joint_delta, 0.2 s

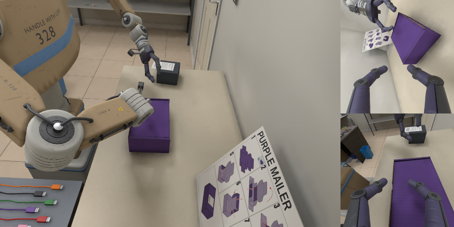R joints 59 32 -80 91 -47 13 143, 345 -22 134, -14 78 -61, 98 4 -17, 45, tips 0 -31 146, 0 31 146. L joints 44 65 -84 108 -5 11 65, 393 181 152, 41 -81 -42, -39 25 -88, 44, tips 0 31 146, 0 -30 147. Torso joints 584. Base. Camera 460 -692 702, 1 75 -66, 100 4 6

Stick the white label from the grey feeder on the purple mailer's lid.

R494527504522502503491499t500500500i500500500 L486515500494515518498498t500498500i500502500 B500500500
